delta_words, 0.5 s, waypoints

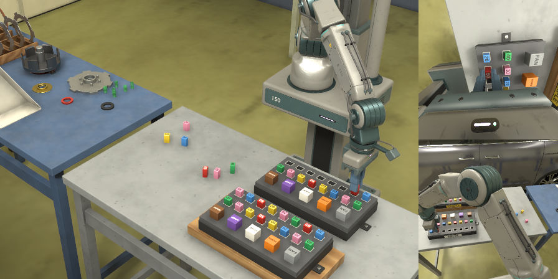R 392 1034 1293, 1 100 -1, -65 0 -76, 12. Camera 1107, 0 57 82, 100 0 0

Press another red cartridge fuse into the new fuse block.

R left 1 down 27 tipaway 0 close 12
